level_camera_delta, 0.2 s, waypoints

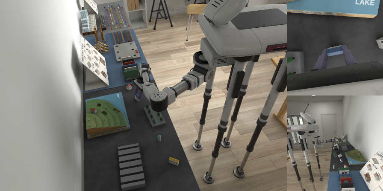R -128 1050 1136, -29 94 -18, -52 0 85, 41. Base. Camera 1084, -5 68 73, 100 8 0

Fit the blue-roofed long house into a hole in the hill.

R498492498500500500491 B500500500
